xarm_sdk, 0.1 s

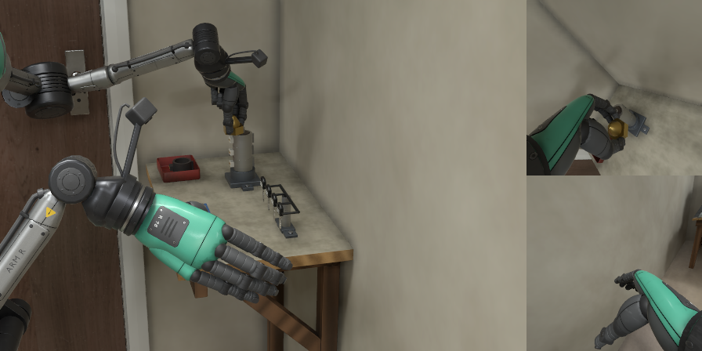R 493 -243 248, 65 50 -57, 58 -81 -5, 96, tips 15 -12 123, 21 106 124, 4 106 125, -13 107 122, -28 104 102. L 520 515 153, 0 1 -100, -38 -92 -1, 33, tips 15 -23 124, 23 -71 125, 6 -71 125, -10 -42 57, -22 -41 51. Base. Camera 432 -1109 692, 9 92 -37, 100 -9 0
right.set_servo_cartesian([493.2, -243.0, 248.3, -174.5, -55.0, 31.0])
right.set_gripper_position(850)
right.move_thumb(14.9, -12.0, 123.1)
right.move_index(21.1, 105.7, 124.2)
right.move_middle(3.9, 106.3, 125.3)
right.move_ring(-12.6, 106.7, 121.6)
right.move_little(-28.1, 104.4, 102.2)
left.set_servo_cartesian([519.5, 515.1, 153.3, -179.6, -0.1, -22.5])
left.set_gripper_position(288)
left.move_thumb(15.0, -23.4, 124.1)
left.move_index(23.3, -70.9, 125.3)
left.move_middle(6.0, -70.9, 124.9)
left.move_ring(-10.3, -41.8, 56.6)
left.move_little(-21.5, -41.2, 51.2)
base.move(0.0, 0.0, 0.0)

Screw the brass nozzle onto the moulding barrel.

right.set_servo_cartesian([493.0, -242.9, 248.3, -174.5, -55.0, 31.0])
left.set_servo_cartesian([512.8, 546.1, 161.3, -179.6, 0.0, -22.4])
left.set_gripper_position(152)
left.move_thumb(17.0, -47.9, 116.6)
left.move_index(22.3, -57.4, 122.3)
left.move_middle(6.0, -58.4, 120.9)
left.move_ring(-10.3, -42.7, 55.6)
left.move_little(-21.2, -41.5, 50.8)
base.move(0.0, -0.1, 0.0)
